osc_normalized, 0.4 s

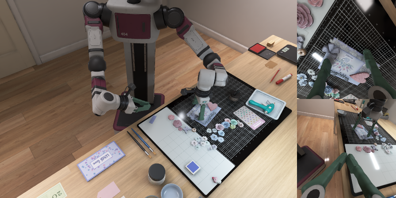R 463 106 71, -39 77 -50, 89 46 0, 0. L 422 356 23, 0 1 -100, -98 -21 0, 89. Camera 1121 181 822, -68 -7 -73, -10 100 0

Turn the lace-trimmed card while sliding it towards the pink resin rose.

[-0.001, 0.003, 0.000, 0.000, 0.000, 0.002, 1.00, -0.002, -0.064, -0.001, -0.004, 0.008, 0.277, -0.76]
